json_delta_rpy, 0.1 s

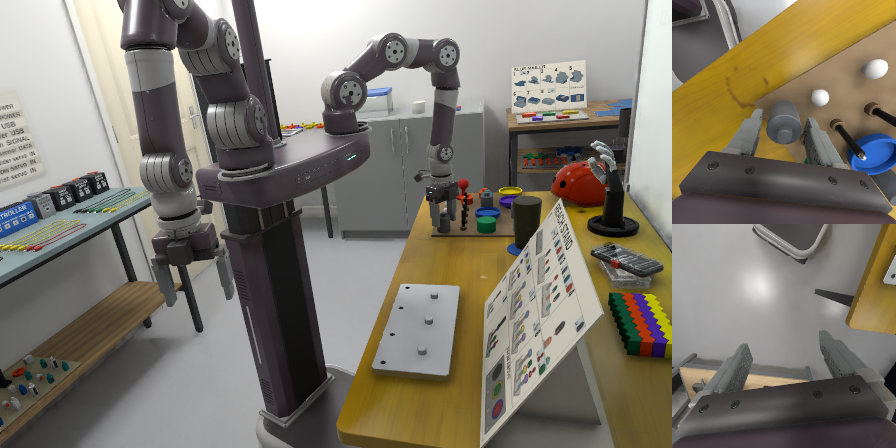R 174 -443 982, 0 -1 -100, 78 62 0, 94. L 216 425 786, 0 1 -100, 35 94 1, 58. Base. Camera 837 -824 1364, -61 70 -37, 79 60 -13

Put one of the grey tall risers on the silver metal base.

{"left": {"position": {"x": 0.4, "y": 0.1, "z": 0.1}, "grip": 0.19}}
